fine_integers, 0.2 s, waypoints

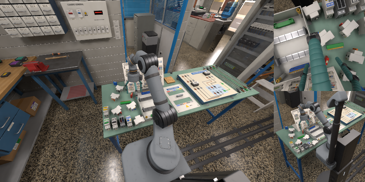R 537 -5 101, -31 4 -95, -38 91 16, 128. Base. Camera 16 145 733, 65 -21 -73, -30 -95 0
53706,-466,10089,5922,-27705,-1480,12800,0,0,0

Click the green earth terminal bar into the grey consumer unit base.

52766,4796,9173,5431,-26812,-1956,12800,1,1,0
